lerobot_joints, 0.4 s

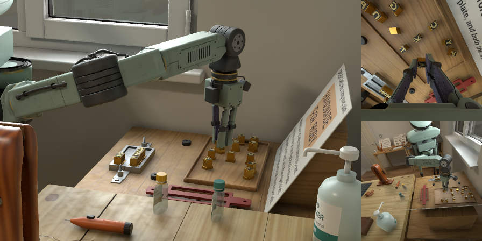R joints 46 110 -84 91 -70 95 7, 753 19 83, 1 0 -100, 63 -77 0, 18. Torso joints 574. Base. Camera 635 -1395 585, 1 95 -31, 100 0 4
{"j1.pos": 46.4, "j2.pos": 110.2, "j3.pos": -83.5, "j4.pos": 91.0, "j5.pos": -69.8, "j6.pos": 95.4, "j7.pos": 7.4, "grip.pos": 15, "t1.pos": 574.5, "forward.pos": 0.0, "left.pos": 0.0, "turn_left.pos": 0.0}

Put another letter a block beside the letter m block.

{"j1.pos": 54.3, "j2.pos": 110.3, "j3.pos": -75.1, "j4.pos": 110.8, "j5.pos": -65.4, "j6.pos": 96.0, "j7.pos": 1.5, "grip.pos": 12, "t1.pos": 574.5, "forward.pos": 0.0, "left.pos": 0.1, "turn_left.pos": 0.0}
